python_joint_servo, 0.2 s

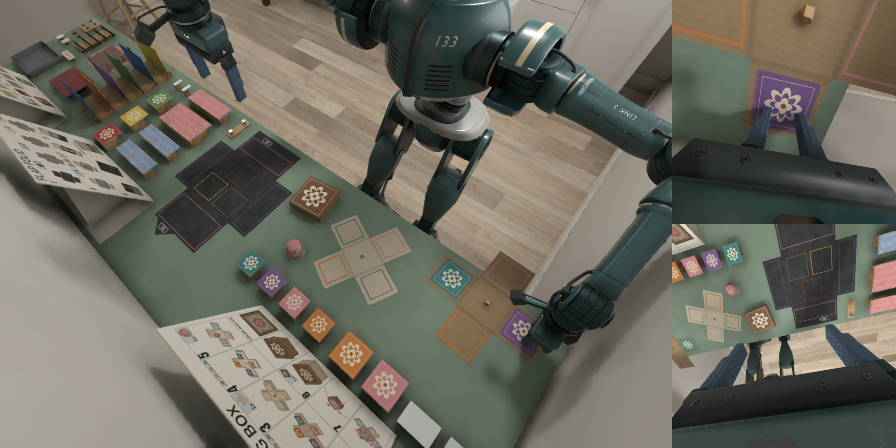R joints 139 29 -124 71 -49 99 -148, 499 -223 1219, 0 0 -100, 0 -100 0, 110. L joints 90 84 -112 87 -89 68 -89, 383 544 838, 0 0 -100, -100 2 0, 34. Torso joints 388. Base. Camera 753 365 1643, -32 -38 -87, -67 74 -8
right.servo_j([2.429, 0.510, -2.167, 1.234, -0.860, 1.730, -2.586])
right.gripper.move(0.110)
left.servo_j([1.575, 1.463, -1.950, 1.511, -1.550, 1.192, -1.549])
left.gripper.move(0.034)
torso.move(0.388)
base.move(0.000, 0.000, 0.000)

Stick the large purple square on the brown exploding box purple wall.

right.servo_j([2.428, 0.509, -2.167, 1.233, -0.860, 1.731, -2.586])
left.servo_j([1.560, 1.454, -1.956, 1.503, -1.549, 1.173, -1.549])
